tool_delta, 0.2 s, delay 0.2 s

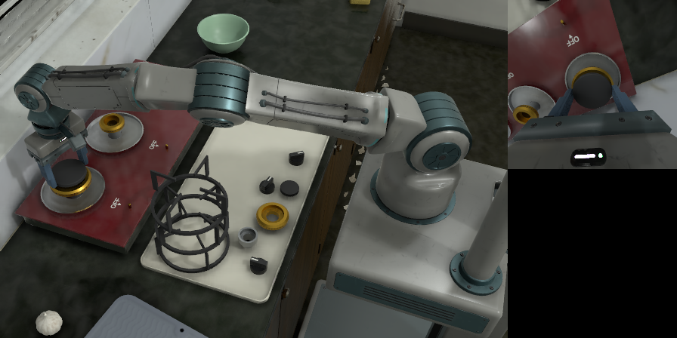R -378 936 845, 0 100 1, -63 1 -77, 72. Camera 1067, 1 74 67, 100 -1 0

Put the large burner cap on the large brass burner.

R499500510500500500490
